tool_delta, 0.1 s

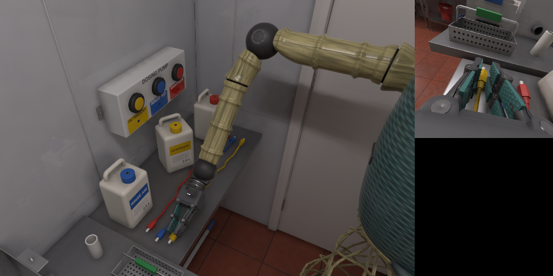R -106 857 588, -42 38 -83, -88 5 47, 17. Camera 898, 0 63 78, 100 0 0

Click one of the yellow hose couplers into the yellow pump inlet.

R547510474502497498483
